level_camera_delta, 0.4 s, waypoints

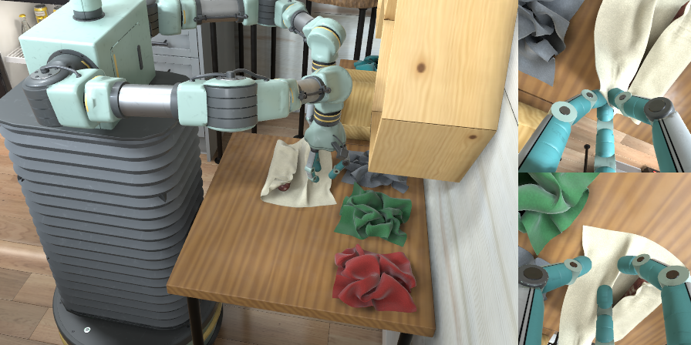R 153 761 974, 0 100 0, -98 0 20, 32, tips 0 -24 146, 21 12 146, -20 12 147. L 159 739 1143, -2 99 -14, -66 -12 -74, 0, tips 0 12 148, 5 -2 148, -5 -2 149. Base. Camera 846, 0 62 79, 100 0 0

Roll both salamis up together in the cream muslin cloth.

R501498496500500500513t500493500i506503500m494503500 L488489502499500500533t500476486i468516474m532517474 B500500500
